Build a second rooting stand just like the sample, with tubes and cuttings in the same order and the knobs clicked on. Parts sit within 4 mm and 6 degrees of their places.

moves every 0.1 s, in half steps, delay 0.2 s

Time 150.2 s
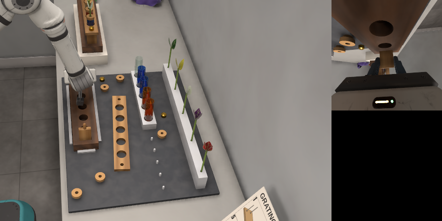C545 R442768563484558580402499481040e417649502

hold
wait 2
R500480500
R501462498498498499500
R502450493494488491500
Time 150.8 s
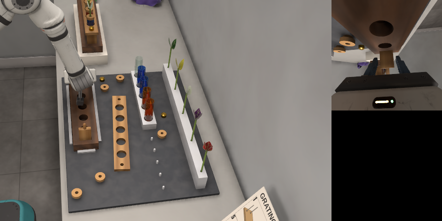C545 R442768563484558580402499481052e417649502

R507452486490478486540
R518462473487472482540
R527476458487470482540
R533488451486470483540
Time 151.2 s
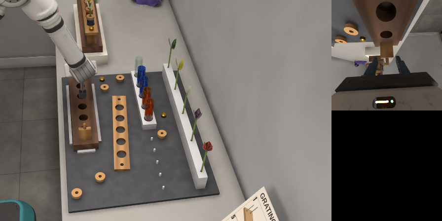C545 R442759562481562576404504473052e411642500

R537494450486470483500
R537500450485470481500
R537504450487470481500
R537504448487470482500
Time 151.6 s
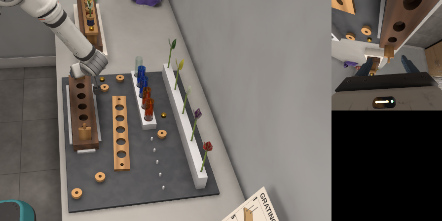C545 R449756552475572564413512452088e411640496

R537506448486470483500
R537506450485470481500
R537506450485470481500
R539506449485470481500
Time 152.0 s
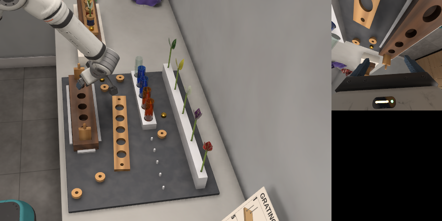C545 R456757541472581551428517433101e413641493

R539508447487470481500
R539508447487470482500
R539508449486470483500
R539510451485470481500
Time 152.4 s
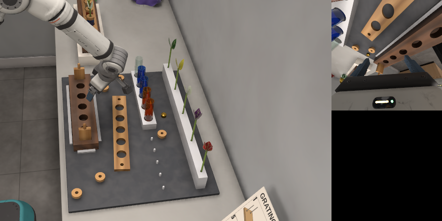C545 R464758531474589537447518417101e415642491

R539512451485470481500
R539516449485470481500
R539518449487470481500
R538522452487470481500
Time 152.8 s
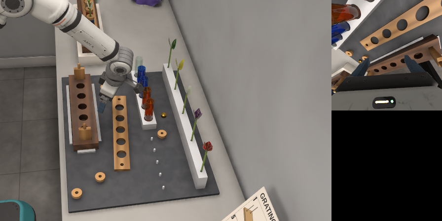C545 R473760520480595522468515406101e416644490

R536526454485470481500
R532534461486470483500
R526538471487472482500
R518534481490478486500
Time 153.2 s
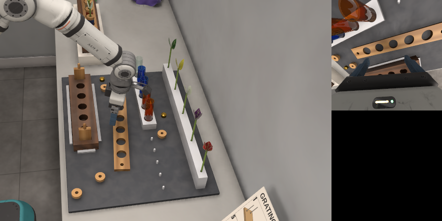C545 R481765509490599509491508401101e419646489

R508526490493486489500
R503520495497492495500
R500514498497496497500
hold
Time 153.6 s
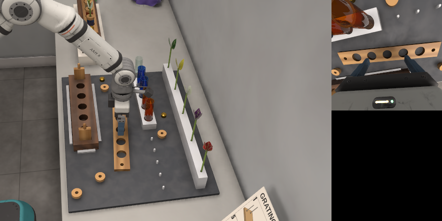C545 R485772505498600501508501400101e421649490

hold
hold
hold
hold
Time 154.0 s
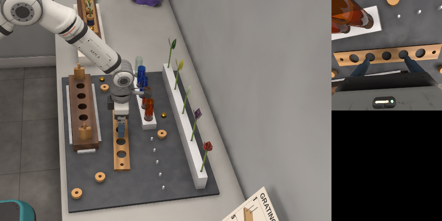C545 R485774505500600500510500400101e422649490

R500510500
R502522500
R502534500
R500536500
R498528500
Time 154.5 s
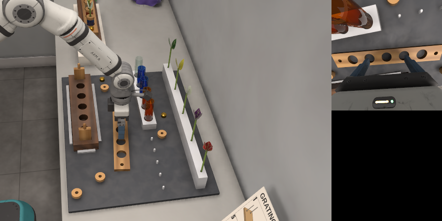C545 R485777505500600500510500400101e423651490

R500518500
hold
R498502500
hold
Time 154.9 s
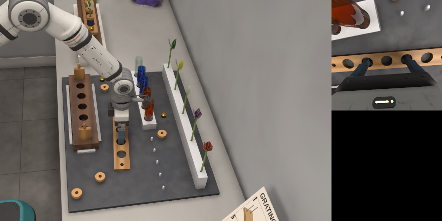C545 R485782505500600500510500400101e425654491

R500500500502500500460
R500500500502500500460
R500500500500500500460
R500498500500500500460
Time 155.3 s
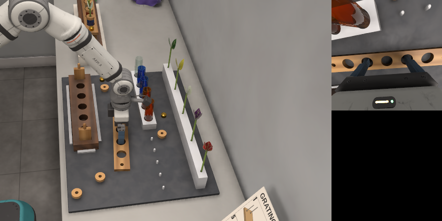C545 R485782505500600501510501400096e425654491

R500498500500500500490
R500498498500500500490
R500500500500500500490
hold
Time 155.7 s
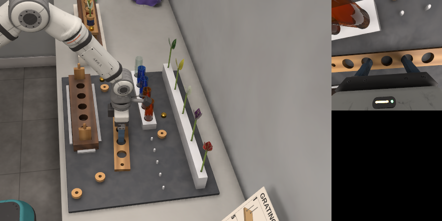C545 R485782505500600500510500400085e425654491

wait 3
R498482500
R498464500
R493448504
R485444508500498500500
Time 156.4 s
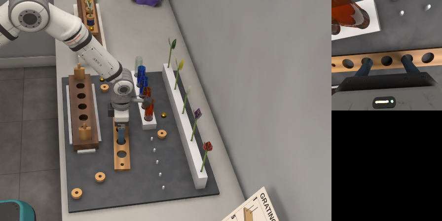C545 R485781505500600500510500400085e425654491

R475440514500496500500
R462440520500496500500
R449438527500496500500
R438440534499496502500
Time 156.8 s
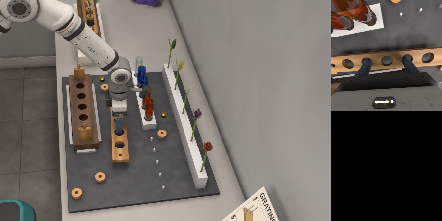C545 R482770507500600501511501401085e418646491

R429444540499494502500
R424450543
R422454544500496500500
R424460543500496500500
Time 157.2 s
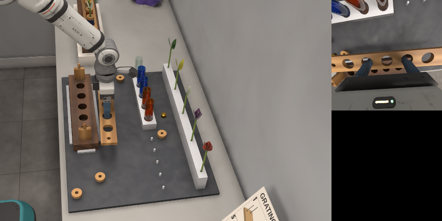C545 R470758513500600500514500401085e406635493

R431474539500496502500
R444488530500496502500
R464504519
R481514513
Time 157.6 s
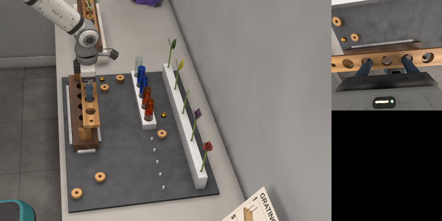C545 R454750522500600500517500401085e394628495

R491518506
R497512503500498500500
hold
hold
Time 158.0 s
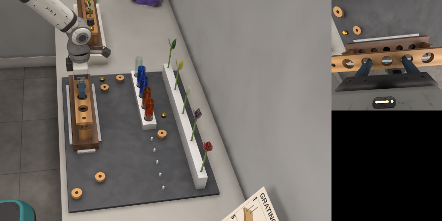C545 R449753525499600500518500402085e392627496

hold
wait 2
R500510498502500500500
R501522498
R502530500
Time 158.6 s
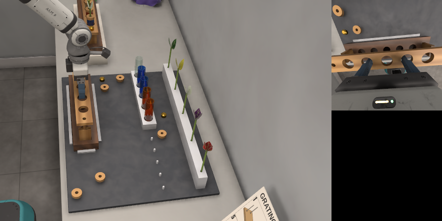C545 R449753525500600500519500402085e392627496

R500530500
R498526500500500498500
R500522500
R500512500
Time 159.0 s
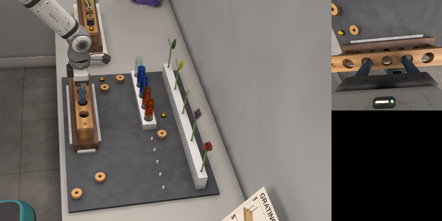C545 R449759525500600500519500402085e396630498

hold
hold
hold
R500502500500500500515
hold
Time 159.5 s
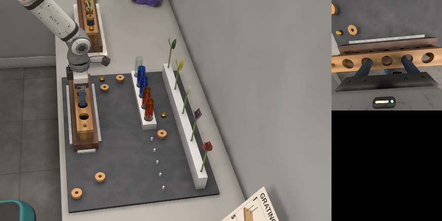C545 R449761525500600501519500402085e397631499

hold
hold
hold
hold
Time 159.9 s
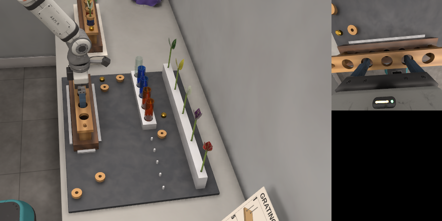C545 R449762525500600501519500402100e397631499

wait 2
R500482500
R500464502500500500460
R502456510500500500460
R505460519500500500460
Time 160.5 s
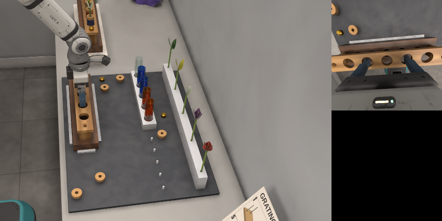C545 R449759525500600501519500402100e396630498

R511472538500500500460
R516486556500500500460
R520504573500500500460
R523516587500500500465
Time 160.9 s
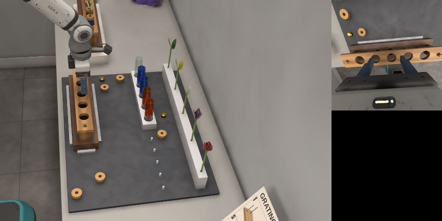C545 R451752531501600501519500402072e393628498

R525528595
R526536597
R526544597
R525548593500500502500
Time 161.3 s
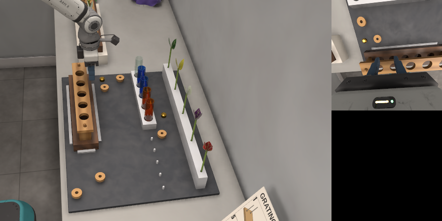C545 R456756549500600500519500402036e398635508

R521552579
R518552564
R510548543
R506542525
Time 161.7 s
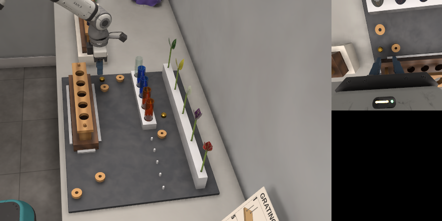C545 R461766567499600500519500402032e405648521

R503528512
R501516504
R500506500
hold
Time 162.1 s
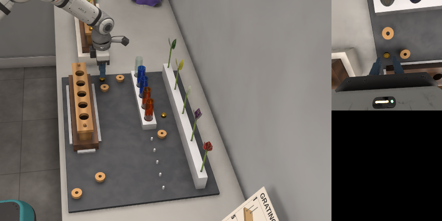C545 R462774572499600500519500402032e409655526

hold
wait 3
R500510500
R500522500
R500532500
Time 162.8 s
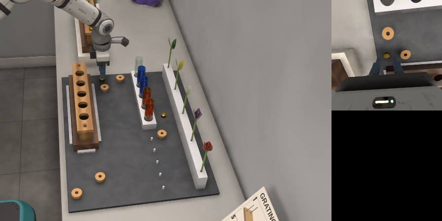C545 R462775572500600500519500402032e409656526

R500532500
R500526500
R500518500
hold
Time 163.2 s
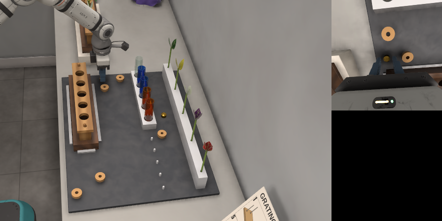C545 R462780572499600500519500402032e410659528

hold
R500500500500500500468
R500500500
hold
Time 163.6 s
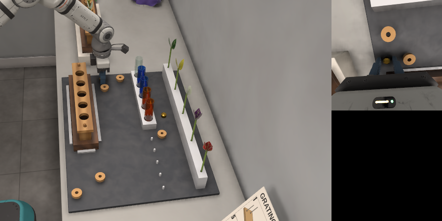C545 R462783572500600500519500402032e411660528

hold
hold
hold
hold
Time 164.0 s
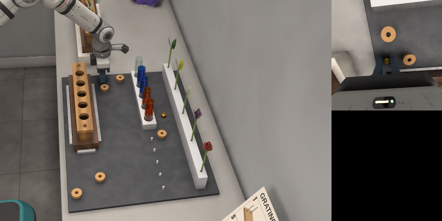C545 R462783572499600500519500402019e411661528

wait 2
R500478500
R498456499
R495432497
R488422495
R484420494
